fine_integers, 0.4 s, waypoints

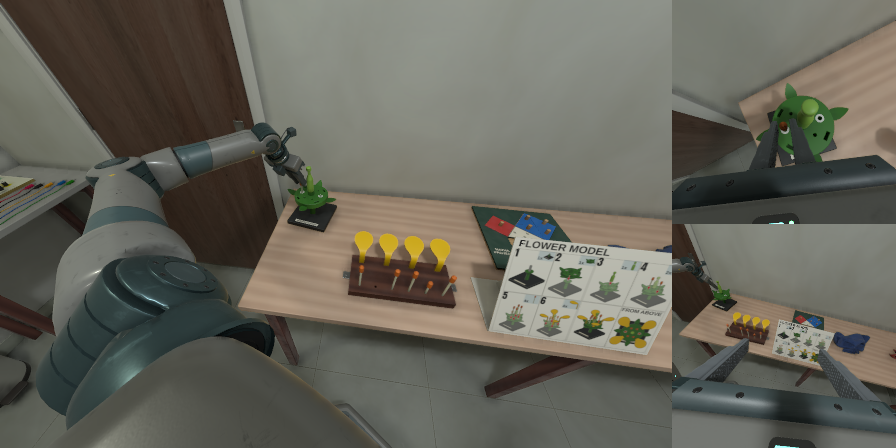R 352 -358 1480, 63 46 -62, 60 -80 2, 128. L 612 642 1017, 50 10 -86, 18 -98 -1, 22. Base. Head 39 44. Camera 116 53 1516, 56 45 -70, 63 -77 0
35205,-35801,147955,-24791,-8493,-12042,12800,61226,64173,101654,-29676,-2608,-8118,2159,0,0,0,6857,7688

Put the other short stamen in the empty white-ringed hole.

35215,-35796,147941,-24785,-8496,-12058,12800,59757,63618,107092,-29682,-2614,-8119,2159,0,-1,1,6854,7687
